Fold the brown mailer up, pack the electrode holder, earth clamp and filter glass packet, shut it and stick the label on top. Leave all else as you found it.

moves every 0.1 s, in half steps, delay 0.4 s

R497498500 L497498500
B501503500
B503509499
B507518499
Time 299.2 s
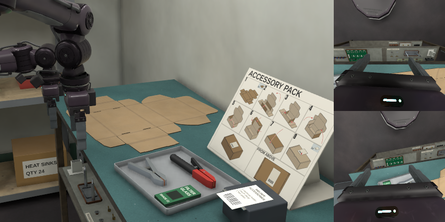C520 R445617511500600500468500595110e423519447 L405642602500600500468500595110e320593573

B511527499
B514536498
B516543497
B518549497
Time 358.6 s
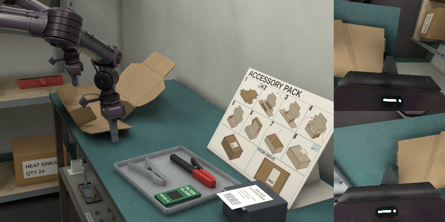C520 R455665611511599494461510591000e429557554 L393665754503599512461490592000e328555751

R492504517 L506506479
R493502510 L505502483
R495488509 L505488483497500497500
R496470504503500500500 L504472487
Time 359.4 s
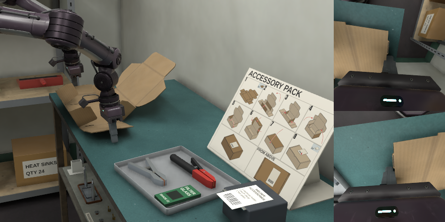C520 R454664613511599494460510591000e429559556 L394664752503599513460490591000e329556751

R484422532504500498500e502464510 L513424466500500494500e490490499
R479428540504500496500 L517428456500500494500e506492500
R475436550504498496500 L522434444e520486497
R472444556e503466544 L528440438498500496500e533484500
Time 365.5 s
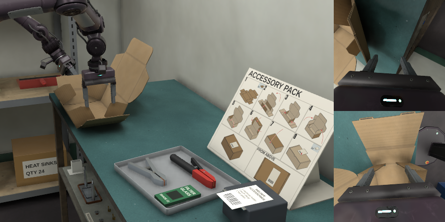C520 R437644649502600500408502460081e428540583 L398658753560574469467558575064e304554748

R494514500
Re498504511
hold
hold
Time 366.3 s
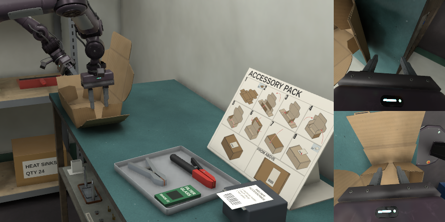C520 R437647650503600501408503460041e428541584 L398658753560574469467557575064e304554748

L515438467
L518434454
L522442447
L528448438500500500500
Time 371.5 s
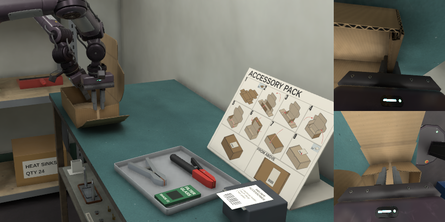C520 R436649651500600501408501460017e428543586 L415661715539590517460500591009e342557749

L500520497e513504495
L500528497e514504497
L500534497
L500534497
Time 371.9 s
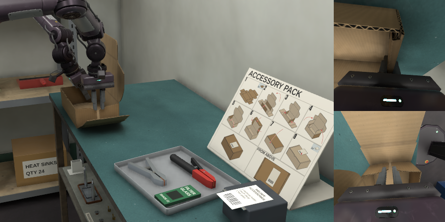C520 R436649651500600501408501460017e428543586 L415661715539590517460500591009e342557749

hold
hold
hold
hold
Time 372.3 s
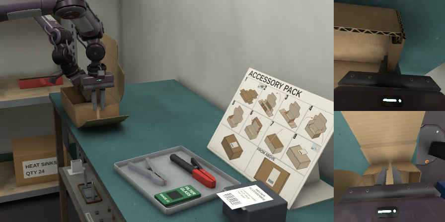C520 R436649651501600501408501460017e428543586 L415662715539590518460500591009e343557748

hold
R496478493500504503500 L501516499
R497438486504512504540 L501512499
R498416473513530510540
R500420459520548514540
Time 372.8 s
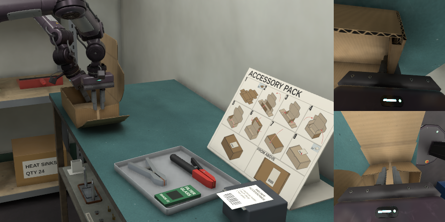C520 R436649651501600501408501460017e428543586 L415663715538591517459500591009e344557748

R511442450523556516540e502494381
R521464448525558518540e494510381
R525476453525558518532e485520384
R527482451525558518500
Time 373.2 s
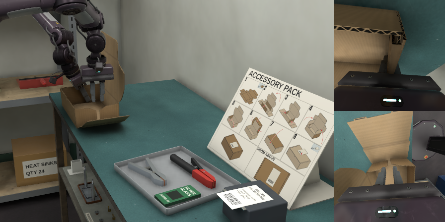C520 R435638648497600505404499471019e429538576 L415663715538591517460500591009e344557748

R528486450525558518500
R531490450525558518500
R537504449525558518500
R542520449525558518500
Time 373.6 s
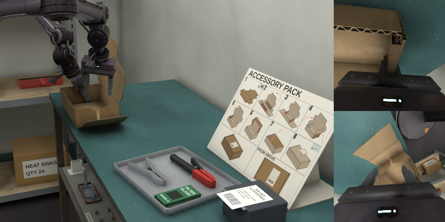C520 R439628637492596527402488514077e427540549 L415663715538591517460500591009e343557748

R548532446526558516500
R551540446526558516500e456528445
R552542447525558518500
R549538450522554515468
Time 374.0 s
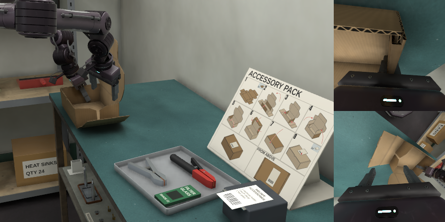C520 R446627626497588547420470551080e418547527 L415663715538591517460500591009e343557748

R530524468514532508500
hold
R499500501
hold
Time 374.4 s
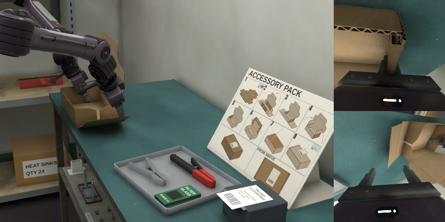C520 R457635614511578562454449572080e408554514 L415663715538591517460500591009e344557748

hold
R500506500
R501538499
R500570500
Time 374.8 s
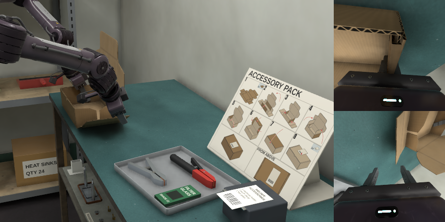C520 R461638610517574565467442575056e404556511 L415663715538591517460500591009e344557748

R493574510500502500500
R488562522
R484548532
R481532537500500500532e522518529
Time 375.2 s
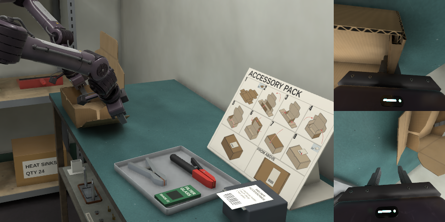C520 R461641610517574565466443575048e405558512 L414663715538591517460500591009e344557748

R483490533e513494512
R488448527
R485434533
R479438546
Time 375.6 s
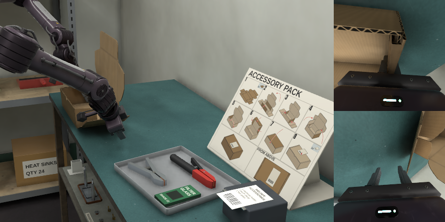C520 R459656614518574565467442575048e409564517 L414663715538591517460500591009e344557748

R472448559
R471458563
R469466567
R468474569e531496543
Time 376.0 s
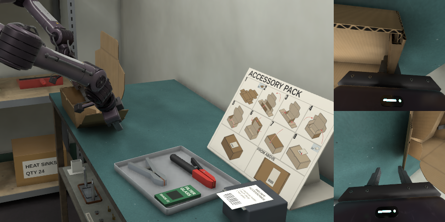C520 R456648622518574565467442575056e411561518 L414663715538591517460500591009e344557748

R465484572
R465496572
R469512565
R473526555
